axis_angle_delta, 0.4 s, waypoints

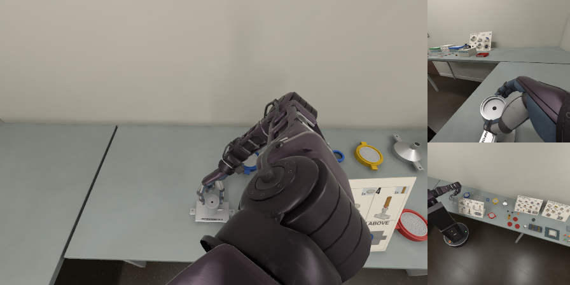R 268 -264 957, -44 56 -70, 79 61 0, 45, tips 13 8 105, 20 66 105, 6 66 105, -9 35 47, -18 35 43. Base. Head -52 53. Camera 96 -62 1644, 38 -47 -80, -78 -62 0

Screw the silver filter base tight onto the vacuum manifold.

position: -0.3 -0.1 0.0; rotation: 0.00 0.00 -1.00 25.4; gripper: 3.0; thumb: 0.1 2.1 -0.3; index: -0.1 -1.2 -0.2; middle: 0.0 -1.1 -0.3; ring: 0.0 0.0 0.0; little: 0.1 -0.1 0.1
base: 0.0 0.0 0.0
head: 0.3 -0.1
